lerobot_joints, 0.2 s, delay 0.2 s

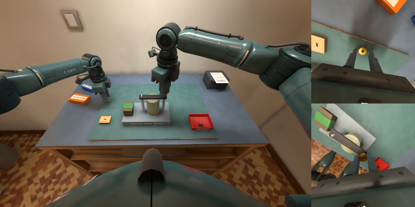R joints 92 20 -85 87 91 -96 -162, 483 -48 173, 0 0 -100, 76 -65 0, 23. L joints 85 33 -98 61 -89 78 124, 589 257 46, 0 0 -100, 99 10 0, 35. Torso joints 416. Base. Head -1 46. Camera 110 -2 495, 69 -2 -72, -2 -100 0
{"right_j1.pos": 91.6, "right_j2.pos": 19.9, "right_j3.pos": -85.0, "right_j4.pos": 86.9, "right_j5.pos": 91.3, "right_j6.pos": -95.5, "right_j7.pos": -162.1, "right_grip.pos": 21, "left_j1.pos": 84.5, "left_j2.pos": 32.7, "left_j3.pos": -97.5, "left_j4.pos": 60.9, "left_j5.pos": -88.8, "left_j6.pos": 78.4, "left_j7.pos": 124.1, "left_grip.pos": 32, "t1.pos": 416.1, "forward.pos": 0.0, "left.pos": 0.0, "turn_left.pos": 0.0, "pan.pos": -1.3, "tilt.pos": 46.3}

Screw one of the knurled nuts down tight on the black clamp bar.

{"right_j1.pos": 90.7, "right_j2.pos": 19.9, "right_j3.pos": -85.2, "right_j4.pos": 86.7, "right_j5.pos": 90.5, "right_j6.pos": -94.9, "right_j7.pos": -168.0, "right_grip.pos": 0, "left_j1.pos": 84.5, "left_j2.pos": 32.7, "left_j3.pos": -97.5, "left_j4.pos": 60.8, "left_j5.pos": -88.8, "left_j6.pos": 78.4, "left_j7.pos": 124.1, "left_grip.pos": 32, "t1.pos": 416.1, "forward.pos": 0.0, "left.pos": 0.0, "turn_left.pos": 0.0, "pan.pos": -1.4, "tilt.pos": 46.3}
